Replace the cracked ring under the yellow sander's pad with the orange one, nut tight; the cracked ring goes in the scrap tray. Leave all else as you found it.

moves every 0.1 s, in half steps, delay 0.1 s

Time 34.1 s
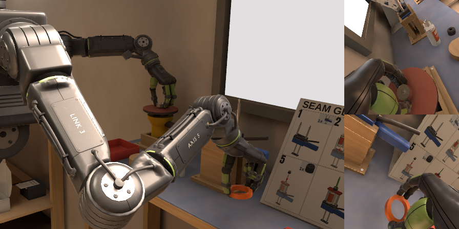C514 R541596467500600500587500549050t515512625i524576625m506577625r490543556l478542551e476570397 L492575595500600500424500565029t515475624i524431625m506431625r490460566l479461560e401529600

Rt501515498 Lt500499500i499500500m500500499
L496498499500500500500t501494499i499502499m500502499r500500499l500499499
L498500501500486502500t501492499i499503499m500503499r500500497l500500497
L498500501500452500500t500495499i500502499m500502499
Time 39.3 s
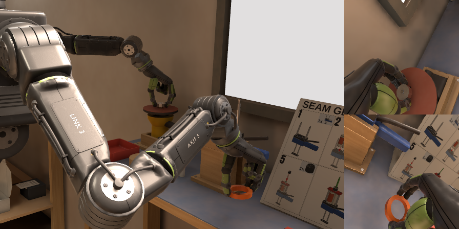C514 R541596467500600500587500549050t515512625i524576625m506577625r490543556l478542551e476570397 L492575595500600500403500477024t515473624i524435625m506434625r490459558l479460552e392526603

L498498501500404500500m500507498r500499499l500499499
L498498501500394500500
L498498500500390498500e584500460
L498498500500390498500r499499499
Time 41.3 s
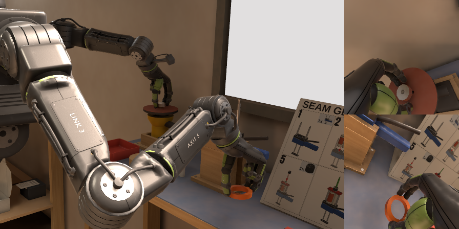C514 R541596467500600500587500549050t515512625i524576625m506577625r490543556l478542551e476570397 L492575595499600500438499422040t515481624i524426625m506426625r490459563l478461557e405518599

L498498501500596498500r500500502
L498496501499584498500r500500502e464500514
L500496502499578498500l501500501
L500496502499576498500r500500501
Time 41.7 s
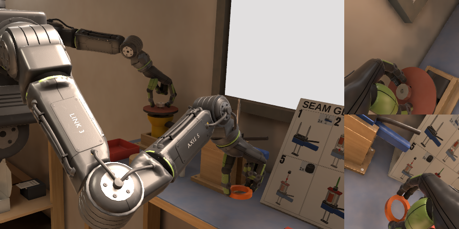C514 R541596467500600500587500549050t515512625i524576625m506577625r490543556l478542551e476570397 L491575595499600501402499481040t515481624i524426625m506426625r490459565l478461559e393519604

L499498504498574500500
L500498502500576500500t500490500i500509500m500509500
L500498500500580500500t501497500i499501500m500501500e543542482
L498498500500582500500i499501500m500502500e554550472
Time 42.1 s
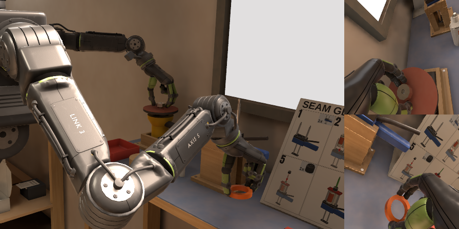C514 R541595467500600500587499549050t515512625i524576625m506577625r490543556l478542551e476570397 L492575596500600500407499537032t515477624i524430625m506430625r490459566l479461559e394523603

L497500497500558500500t500501500i500505500m500505500
L497500497500524500500t500501500i500504500m500505500e524514487
Li500505500m500505500
Lt500497500i500501500m500501500
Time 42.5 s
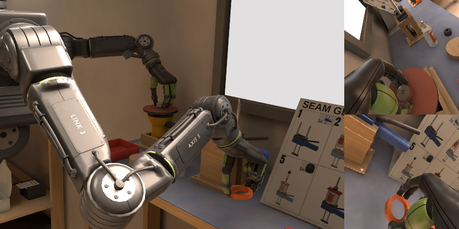C514 R541596467500600500587500549050t515512625i524576625m506577625r490543556l478542551e476570397 L492575595500600500425500566029t515477624i524433625m506434625r490459566l479461559e403530599

Lt500492499i500503500m500503499r500500499l500500499
Lt501487497i499505498m500505497r500500497l500500497
Lt501488497i499506498
L498498501500490498500t501491498m500506499r500500497
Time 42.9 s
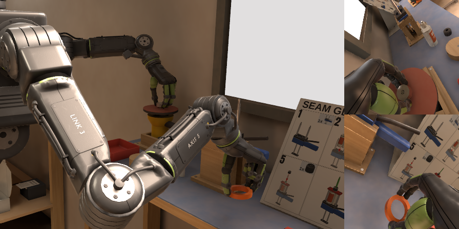C514 R541596467500600500587500549050t515512625i524576625m506577625r490543556l478542551e476570397 L492575595500600500425500566025t515474624i524434625m506434625r490459564l479461557e403530599

L498496501500456498500r500500497l501499498
L498496501500426500500l501499498
L496498499500418500500t501491498r500500497l501499498
L496498499500418500500t501489498i499506499m499505498r500500497l500500498
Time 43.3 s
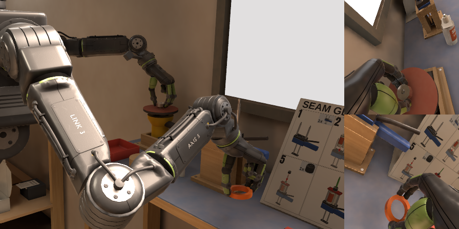C514 R541596467500600500587500549050t515512625i524576625m506577625r490543556l478542551e476570397 L492575596500600500406499534024t515474624i524434625m507435625r490459561l479460555e396530602

L496498499499418498500t502487497i499507498m499506497l500500498
L498498500500418498500r500499497l500500498
L498498500500418500500l500499498
L498498500500412500500
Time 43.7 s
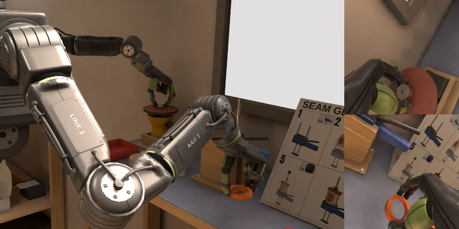C514 R541596467500600500587500549050t515512625i524576625m506577625r490543556l478542551e476570397 L492575596500600500404500473023t514473624i524435625m506436625r490459558l479460552e392527603

L499496498500400500500r499499499
L499496498500392500500
L500496500500390500500
L500496500500390500500
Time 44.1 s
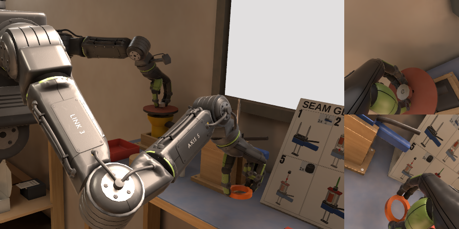C514 R541596467500600500587500549050t515512625i524576625m506577625r490543556l478542551e476570397 L491575596500600500449500414023t514473624i524435625m506436625r490458556l478459551e402527599

L498496500500390500500e593502438
L498498500500390502500e586492432
L499498498500390502500e588474424
L497496497500410502500t502493498i499504499m500503499e569462434
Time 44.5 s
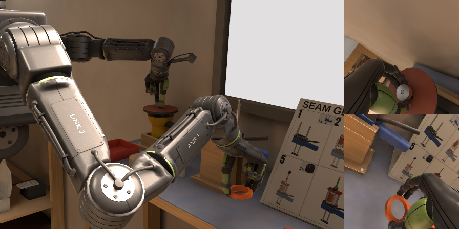C514 R541596467500600500587500549050t515512625i524576625m506577625r490543556l478542551e476570397 L492575596500600499528499404023t513473624i524435625m506436625r490458556l478459551e421528587

L498496500500452502500t501499500i500501500m500501500
Lt500502500i500498500m500498500
L496496499t501504500i500496500m500496500e508488494
L496496499500522500500t502506500i500493500m500492500r500501502l500501502e490486514
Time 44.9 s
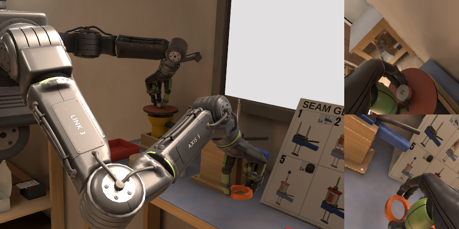C514 R541596467500600500587500549050t515512625i524576625m506577625r490543556l478542551e476571397 L492575596500600500557500418026t512475624i524433625m505434625r490458556l478459551e430523579

L498498500500562500500t502506500i500494500m500492500r500501504l500501503
Re501504502 L496500501500592500500t501503500m501495500e437486565
L496496501500604500500r500501506l501501505
L496498499500608500500i500499500
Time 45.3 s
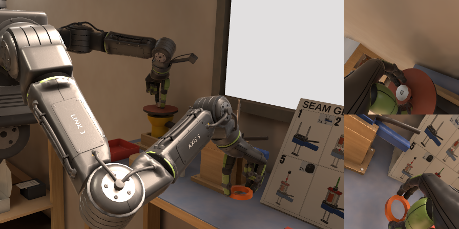C514 R541596467500600500587500549050t515512625i524576625m506577625r490543556l478542551e476570397 L492575596500600500509501400039t514481624i524427625m506426625r490459560l478460554e422520587

L496498499500608500500r500500504l501501504
L496498499500610500500r500500502l500500502
L498498500498610500500r500500502l500500502
L498496500498604500500
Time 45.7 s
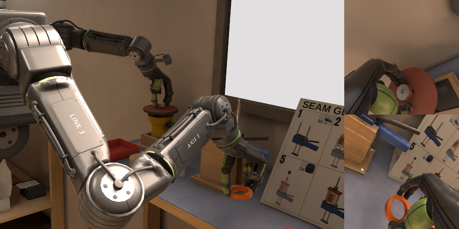C514 R541596467500600500587500549050t515512625i524576625m506577625r490543556l478542551e476570397 L491575595499600501432500426039t514480624i524426625m507426625r490460565l479461559e403519599

L498496501500592500500e453502517
L500498502498582500500
L500498502499578498500
L500498502499576498500
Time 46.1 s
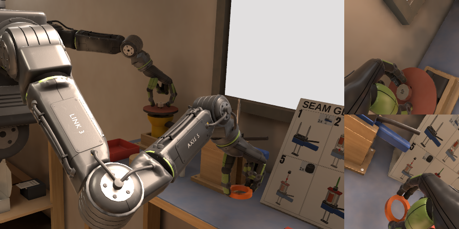C514 R541595467500600500587499549050t515512625i524576625m506577625r490543556l478542551e476570397 L491575595499600501401499486039t514480624i524426625m507426625r490460566l478461560e393520604

L497498503500574500500t501498500i500501500m500502500
L498498501500578500500t501492501i500508501m500508501
L500496500500582500500t501496500i500501500m500502500r500500499l501500499e549542477
L499498498500576500500t500496500i500504500m500505500r501500500l501500500
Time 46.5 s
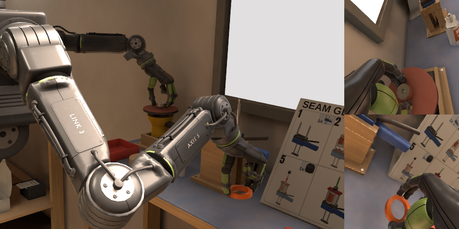C514 R541595467500600500587500549050t515512625i524576625m506577625r490543556l478542551e476570397 L492574596500600500410500543032t515477624i524430626m507430626r490460566l478461560e395525603

L497502497500546500500t500495500i500506500m500506500r500500501
Lt500496500i500504500m500505500r500500501
Lt500501500i500505500m500504500
L496498499500500500500t500495499i499501500m500502499r500500499
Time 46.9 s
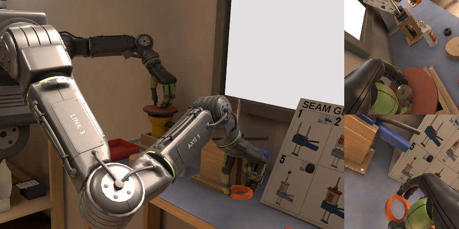C514 R541596467500600500587500549050t515512625i524576625m506577625r490543556l478542551e476570397 L492575595500600500425500566026t516475625i524434626m507434626r490460566l479461560e402529599

L498498500500492500500t500489497i499503499m500505498r500500497l500500498
L498498501500460500500t501484496i499505498m499506497l500500497
L498498501500428500500r500500497
L498498501500418498500t501485496i499506498m499508497r500500497l501500497
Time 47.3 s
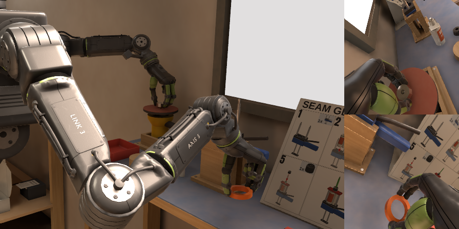C514 R541596467500600500587500549050t515512625i524576625m506577625r490543556l478542551e476570397 L492575595499600500413499550024t515473624i524434625m506434625r490460564l479461557e399529600

Rt501514498m500494499 L498496500500420498500r500500497
L498496500499420498500r500500497l501499498e484494506
L498498500498418500500r500500497l500500498
L498496500498418500500
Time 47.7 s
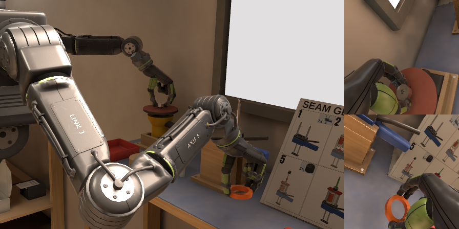C514 R541596467500600500587500549050t515512624i524576625m506578625r490543556l478542551e476570397 L492575595500600500400500491023t515473624i523435625m506434625r490460560l479460555e392527603

L498496500500414500500r500499497l500500498
L498498500500404500500
L498496500500394500500
L498496501500390500500r499499499l500499499
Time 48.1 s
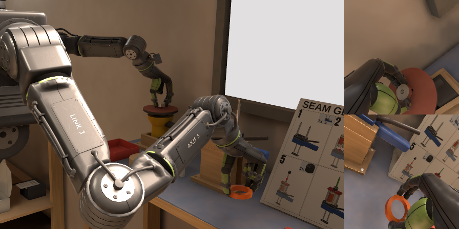C514 R541596467500600500587500549050t515512624i524576625m506578626r490543556l478542551e476571397 L492575595500600500429500430023t515473624i523435625m506434625r490459558l479460553e398527601

L498496501500390500500e588498451
L498496500500390500500
L498496500500390500500r500499499l500499499
L496498499500390502500e586482426
